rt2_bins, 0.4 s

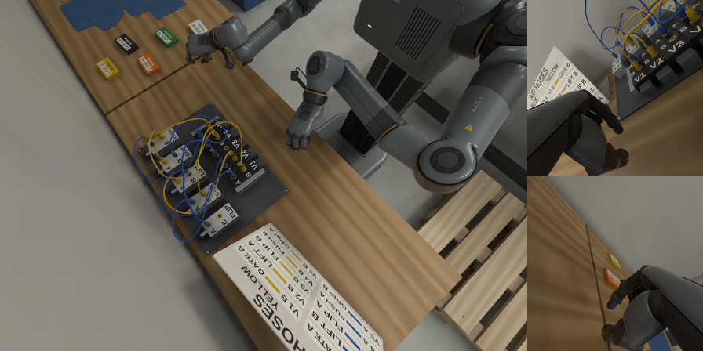R 504 -496 59, 3 -46 -89, 79 -53 31, 11, tips 17 27 123, 25 65 125, 6 44 75, -13 40 67. L 455 23 89, 4 26 -96, -96 -27 -11, 11, tips 17 -27 124, 25 -65 125, 6 -44 75, -13 -40 67. Base. Camera 729 240 754, -18 -29 -94, -78 62 -5

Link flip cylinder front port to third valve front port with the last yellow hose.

0 61 115 134 104 159 164 226 128 128 128 128 128 128 128 128 128 128 128 128 86 100 120 180 133 125 226 128 128 128 128 128 128 128 128 128 128 128 128 128 128 128
